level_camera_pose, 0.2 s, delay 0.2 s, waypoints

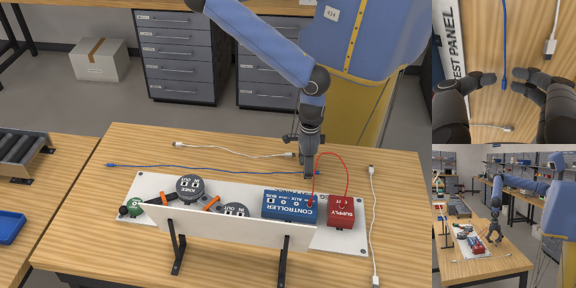R 269 1001 935, 5 100 0, 12 0 99, 26, tips 0 -25 159, 15 23 160, -15 24 160. Base. Camera 1028, -3 68 73, 100 5 0
R567750484505600500512500599026t500500500i500500500m500500500 B500500500

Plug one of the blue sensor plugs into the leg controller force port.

R569751484505600500512500599026 B501500500
